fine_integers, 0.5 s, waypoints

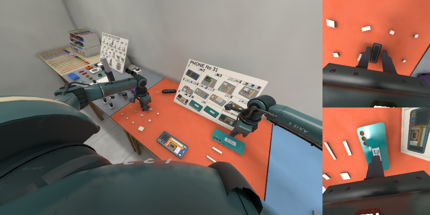R 510 -149 72, 0 0 -100, 99 -11 0, 0. L 489 380 18, 0 0 -100, 26 96 0, 30. Base. Head 28 47. Camera 99 38 560, 60 32 -73, 47 -88 0
51047,-14893,7199,-23412,-20908,42,0,48857,38008,1845,-4179,-31090,-30,2956,0,0,0,4936,8197

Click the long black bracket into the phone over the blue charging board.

51047,-14895,7197,-23412,-20907,43,0,48846,38005,1083,-4192,-31093,-32,2955,6,12,1,4934,8197
